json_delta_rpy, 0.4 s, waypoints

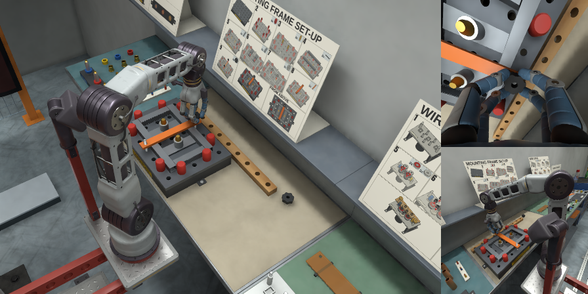R 677 144 110, 1 -1 -100, 91 42 0, 13, tips 19 -14 145, 18 15 146, -18 15 146, -18 -15 146. Base. Camera 86 -825 1161, 40 55 -73, 81 -59 0

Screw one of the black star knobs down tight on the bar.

{"arm": {"position": {"x": -0.7, "y": -0.4, "z": 1.8}, "rotation": {"roll": 0.2, "pitch": -0.1, "yaw": -48.0}, "thumb": {"thumb_x": 0.1, "thumb_y": -1.2, "thumb_z": 0.1}, "index": {"index_x": 0.0, "index_y": 1.0, "index_z": 0.0}, "middle": {"middle_x": 0.0, "middle_y": 1.1, "middle_z": 0.1}, "ring": {"ring_x": 0.0, "ring_y": -1.2, "ring_z": 0.1}}, "base": {"forward": 0.0, "left": -0.4, "turn_left": 0.0}}
